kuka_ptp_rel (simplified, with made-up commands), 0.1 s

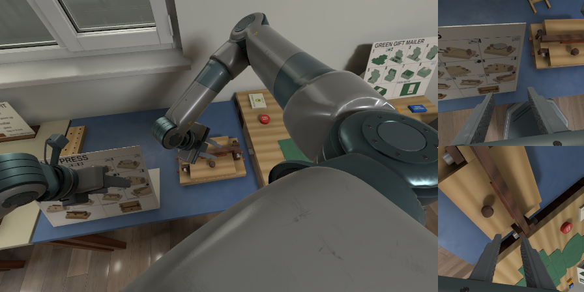R joints 82 31 -118 123 -106 100 -101, 413 -272 191, -9 -55 -83, 34 -80 50, 36. L joints 63 36 -75 136 62 -89 67, 455 68 290, 19 -27 -94, -46 -87 16, 60. Torso joints 844. Base. Head -39 57. Camera 111 -44 816, 42 -34 -84, -63 -78 0

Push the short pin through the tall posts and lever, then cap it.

R: PTP_REL {A1 -0.39, A2 0.44, A3 -2.08, A4 1.99, A5 -4.05, A6 -0.34, A7 -1.11}
L: PTP_REL {A1 0.60, A2 2.83, A3 0.62, A4 -0.21, A5 2.25, A6 0.05, A7 -2.54}
